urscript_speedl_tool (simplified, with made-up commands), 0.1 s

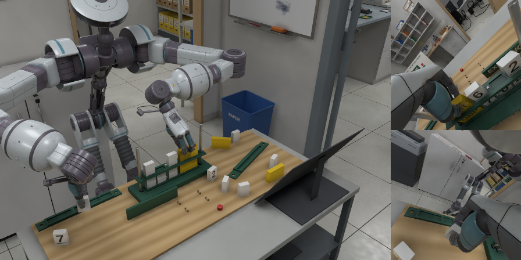R -404 871 995, 0 100 0, -33 0 94, 14, tips 22 41 153, 29 76 154, 6 75 155. L -52 835 1267, 21 97 13, -61 3 79, 14, tips 21 -39 153, 30 -74 154, 6 -75 153. Base. Camera 988, 0 51 86, 100 0 0

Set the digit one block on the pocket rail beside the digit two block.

right: speedl(in_tool([0.000, 0.000, 0.000, 0.00, 0.00, 0.00]), a=5)
right: rq_move(254)
right: set_thumb([0.000, 0.000, 0.000])
right: set_index([0.000, 0.000, 0.000])
right: set_middle([0.000, 0.000, 0.000])
left: speedl(in_tool([0.000, 0.000, 0.000, 0.00, 0.00, 0.00]), a=5)
left: rq_move(255)
left: set_thumb([0.000, 0.000, 0.000])
left: set_index([0.000, 0.000, 0.000])
left: set_middle([0.000, 0.000, 0.000])
set_base([0.000, 0.000, 0.00])
